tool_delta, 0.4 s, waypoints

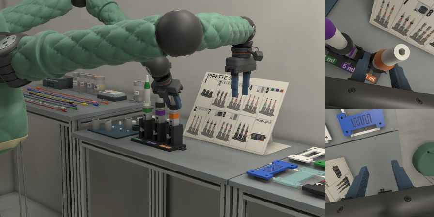R 259 317 1777, 0 100 0, -71 0 -70, 46. L 44 418 2073, 30 81 50, 85 0 -52, 37. Camera 591, 0 20 98, 100 0 0

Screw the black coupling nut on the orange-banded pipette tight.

R500500500 L499498500465499549510
